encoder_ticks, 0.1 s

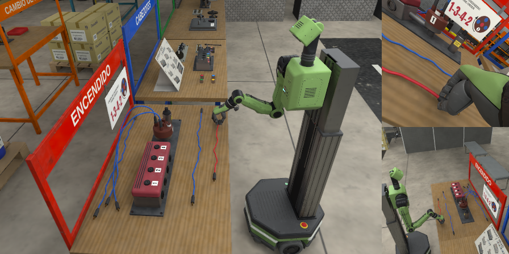R joints -3 10 126 -85 16, 450 -213 35, 4 -1 -100, 98 -20 4, 9, tips 16 30 125, 22 54 127, 5 55 125, -12 52 122. Torso joints 692. Base. Camera 679 1340 1149, -3 -81 -59, -100 6 -3
2015,2161,3478,1086,2225,9,16,30,125,22,54,127,5,55,125,-12,52,122,692,0,0,2048

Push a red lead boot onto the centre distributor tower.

2053,2158,3504,1045,2246,0,19,67,109,19,31,116,5,47,121,-12,48,120,692,0,0,2048
